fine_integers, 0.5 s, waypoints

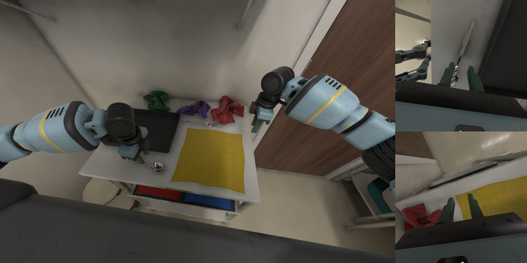R 589 -174 101, 0 0 -100, -99 11 0, 32. L 406 262 53, 0 1 -100, 100 -4 0, 32. Base. Head 8 50. Camera 177 11 517, 64 9 -76, 15 -99 0
58860,-17419,10149,20916,-23433,-79,3208,40582,26158,5254,-22641,-21734,-70,3202,0,0,0,1461,8665

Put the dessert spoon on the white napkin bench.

59180,-18081,9951,22057,-22380,56,3208,39995,25322,4626,-23834,-20432,-98,3202,-1,-11,0,1461,8665
